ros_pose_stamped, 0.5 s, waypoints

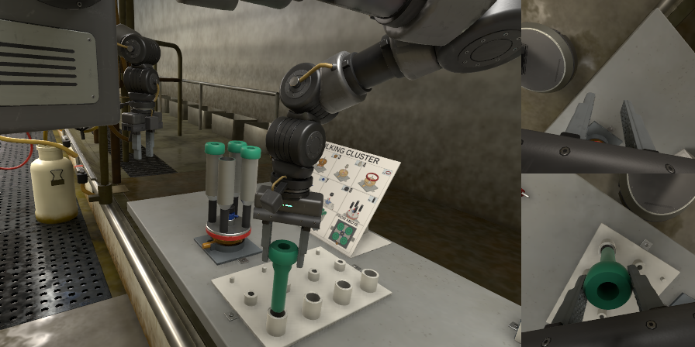R 356 -299 156, 0 0 -100, -37 93 0, 51. L 500 260 214, 0 0 -100, 99 11 0, 35. Base. Camera -111 -530 460, 81 51 -29, 55 -83 7
right_pose: {position: {x: 0.3560, y: -0.2992, z: 0.1559}, orientation: {x: 0.187, y: -0.982, z: 0.000, w: 0.002}}
right_gripper: {position: 0.0505}
left_pose: {position: {x: 0.4999, y: 0.2599, z: 0.2140}, orientation: {x: -0.668, y: -0.745, z: 0.000, w: 0.001}}
left_gripper: {position: 0.0350}
base: {forward: 0.0000, left: 0.0000, turn_left: 0.000}

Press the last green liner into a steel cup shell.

right_pose: {position: {x: 0.4261, y: -0.1803, z: 0.2956}, orientation: {x: 0.186, y: -0.982, z: 0.001, w: 0.003}}
right_gripper: {position: 0.0411}
left_pose: {position: {x: 0.4997, y: 0.2605, z: 0.2140}, orientation: {x: -0.668, y: -0.745, z: 0.000, w: 0.000}}
base: {forward: -0.0001, left: 0.0000, turn_left: 0.000}
